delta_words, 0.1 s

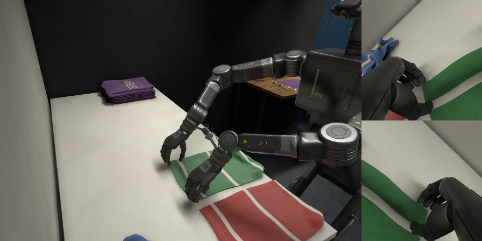R -10 614 842, -2 100 -1, -88 -2 -47, 38, tips 15 20 124, 21 73 125, 4 73 125, -12 74 122, -28 76 109. L 76 615 654, -2 100 -1, 89 2 46, 37, tips 15 -21 124, 21 -73 125, 4 -73 125, -12 -74 122, -28 -75 109. Base. Camera 1442, 1 45 89, 100 -2 0

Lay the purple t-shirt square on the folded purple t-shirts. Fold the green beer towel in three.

R left 1 down 1 away 2 open 1t500500500i500500500m500500500r500500500l500500500 L down 1 away 3 close 1t500500500i500500500m500500500r500500500l500500500 B500500500
